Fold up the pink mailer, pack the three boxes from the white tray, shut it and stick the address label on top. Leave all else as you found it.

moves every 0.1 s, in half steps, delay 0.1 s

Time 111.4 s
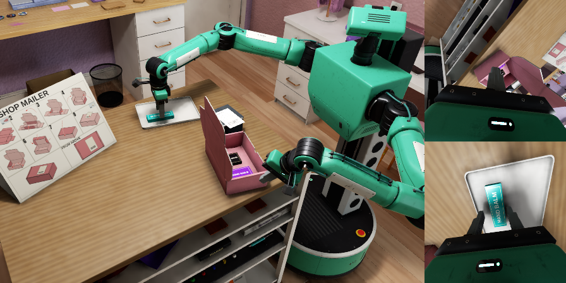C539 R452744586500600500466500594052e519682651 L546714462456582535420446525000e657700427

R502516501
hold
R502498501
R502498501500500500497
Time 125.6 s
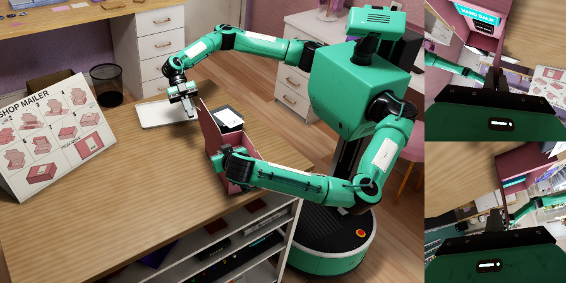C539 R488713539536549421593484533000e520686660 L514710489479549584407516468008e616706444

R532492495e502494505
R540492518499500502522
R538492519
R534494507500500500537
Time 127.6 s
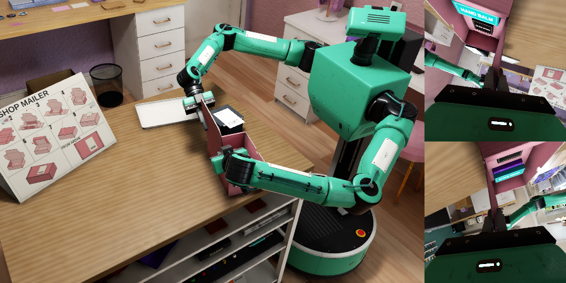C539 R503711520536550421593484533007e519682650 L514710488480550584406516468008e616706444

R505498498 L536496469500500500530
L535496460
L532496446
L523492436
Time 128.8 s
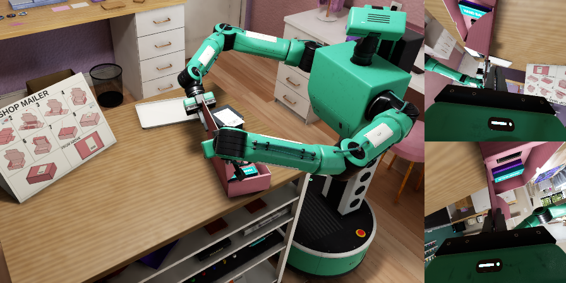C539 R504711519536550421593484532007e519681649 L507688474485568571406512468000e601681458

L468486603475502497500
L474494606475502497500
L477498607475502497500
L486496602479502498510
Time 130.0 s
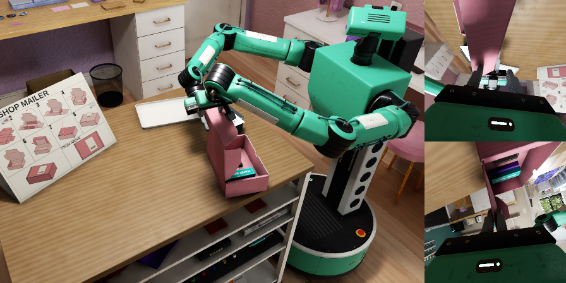C539 R505711519536550421593486533008e519681649 L505687513490586549405507469054e596673466

R508498514499504497500 L511544504
R513496527501504498535 L507532503
R512494539 L507520503e502508494
R506496550
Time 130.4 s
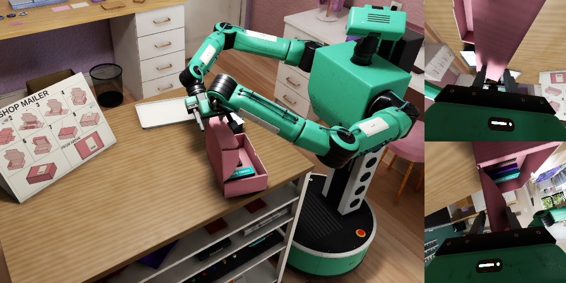C539 R505711522535550420594485531053e519681653 L507695513491586549405508469039e597678462

R495496562
R481502565499498502460
R459530549495488507460
R446562522492478514460
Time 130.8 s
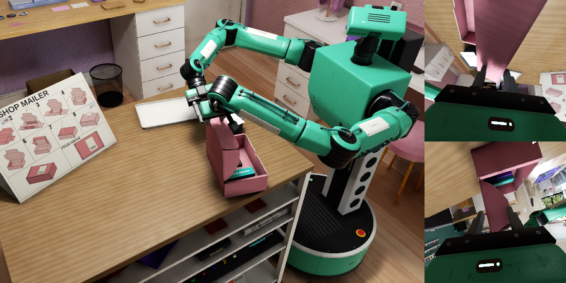C539 R504711534535550420594485531047e521682664 L507696514491586549405508469039e598677462

R442580494493472519475
R450578480493474519500e484548431 L499504497
R472548483496484511500
R491514494
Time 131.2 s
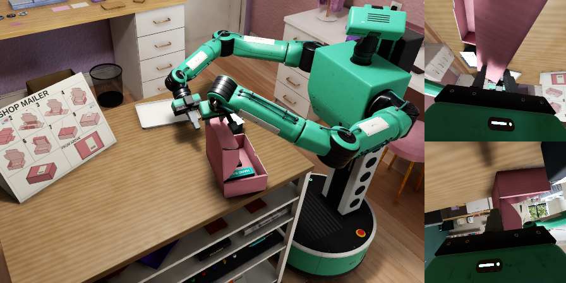C539 R492726535543550425587498548000e519694655 L507696514491586550405508469039e598677462

R502496501499500502500 L504502500499500502500
L503502499
hold
R503510488
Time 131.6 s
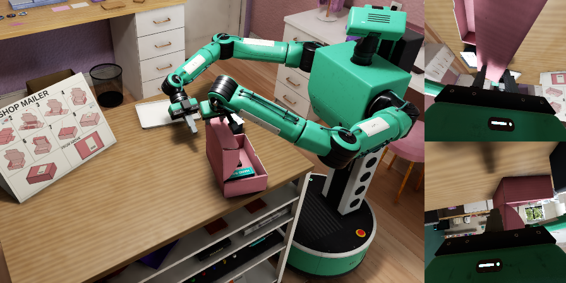C539 R491728535544550425586500550000e518695654 L507696514491586549405507469039e598678462

R507534466500502500500
R516548444500504500500
R527544431500504500500
R542532433500504500500 L506504500499502504497
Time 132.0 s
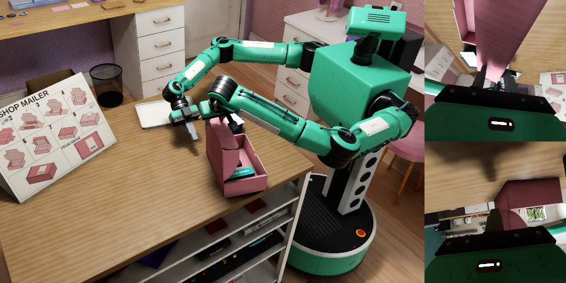C539 R492734528543550425587500549000e518698649 L507696514491586549405508469039e598678462

R560520446500504500500 L524506505497506507500
R561510464500504500500e499496487 L543512511496508516500
R537500482 L563522514493504523500
L573534516491502529506
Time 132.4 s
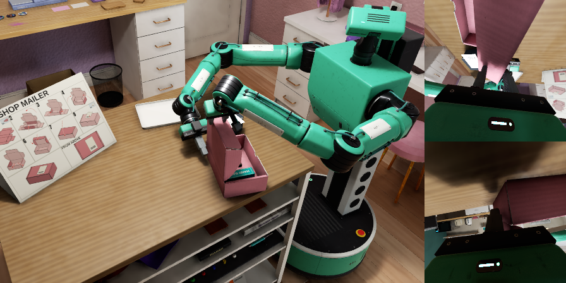C539 R503740517541550424588500547000e517699643 L511697515487587548404502472037e602679457

L573546518492500531500
L565556515492500531500
R502500501 L555564513490500531500
L543570511490500531503e556530462
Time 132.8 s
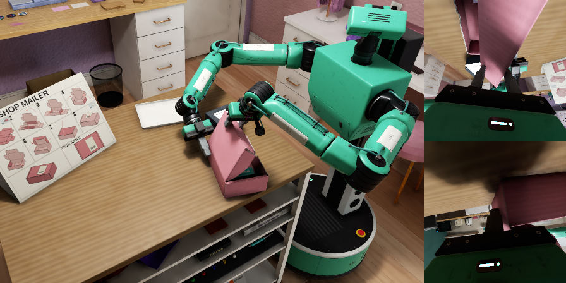C539 R504739516541550423588500547000e517699643 L526705519468584543406478473044e617684444

L531572508492500531500e548532470
L522564504492500527500
L513554501493500517500
L506542500497500507500
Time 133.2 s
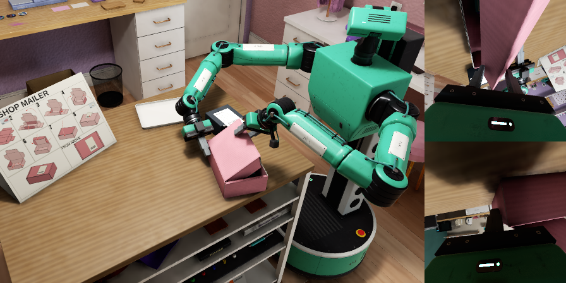C539 R504739516540550423589500546000e517699643 L534718521450578538414456475048e627690437

L506534502
L516528502501500496524
L535524505504500484500
L545518505506500474516
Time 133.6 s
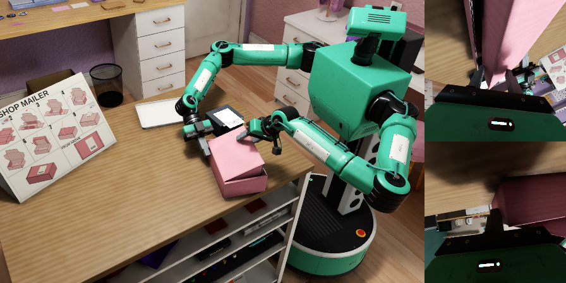C539 R504739516540550423589500546000e517699643 L536725522448577537415454476058e630694435

L541518505509500467500
L526522506509500465500
L513528505509500467500
L507526503506500474500
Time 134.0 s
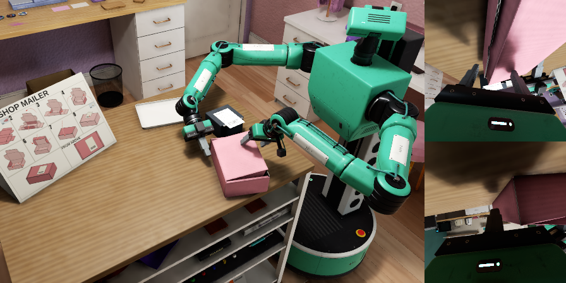C539 R504740516541550423588500547000e517699643 L544729523465584542407474473074e629695436

L506514502503500486500
hold
hold
hold
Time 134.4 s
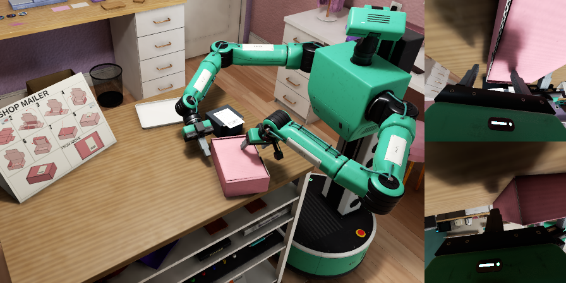C539 R504740516541550423588500547000e517699643 L544733523475586545405486473074e627696437

hold
hold
L500500500
L501500498
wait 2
R493492517 L500458494499500497500
R487486534 L497420481499500497485e497460503
R486480542503504503500 L488420454498502495500e504458500
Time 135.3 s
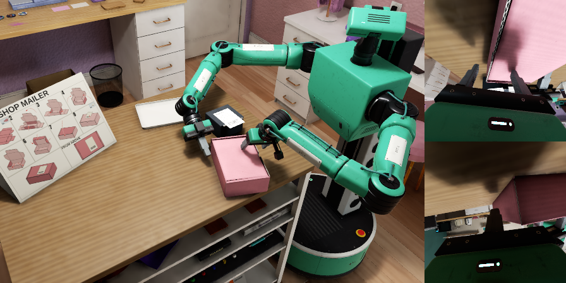C539 R503739517541550424588500547000e517699644 L544730522475586545405487473074e627695437

R488480541507508505500 L482450424498502493468
R494478538512518507500 L479474406498502493500
R498476538519526512500 L476486398497502492482
R504472538523528513500e515408534 L477494399497504492500
